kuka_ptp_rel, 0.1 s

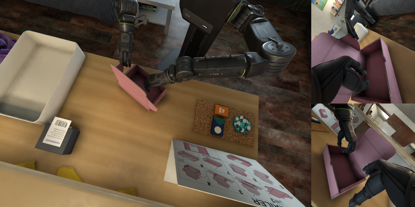R joints 100 49 -90 110 76 -54 34, 551 -105 137, 11 10 -99, 83 54 14, 78, tips 13 -6 105, 18 84 106, 4 84 106, -11 85 102, -23 82 89. L joints 114 34 -117 95 104 -36 -5, 576 65 95, 13 3 -99, -51 86 -4, 18, tips 13 -28 103, 17 -54 104, 3 -64 105, -11 -60 103, -23 -61 92. Torso joints 544. Base. Camera 815 220 711, -28 -15 -95, -63 77 6

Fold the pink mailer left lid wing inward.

R: PTP_REL {A1 0.00, A2 -0.16, A3 0.13, A4 -0.05, A5 0.93, A6 0.27, A7 -2.10}
R: GRIP(77.2)
L: PTP_REL {A1 0.84, A2 1.98, A3 -0.46, A4 1.26, A5 -0.60, A6 0.45, A7 1.86}
L: GRIP(25.5)
L: SET_ring({ring_x 0.0, ring_y 1.2, ring_z 0.4})
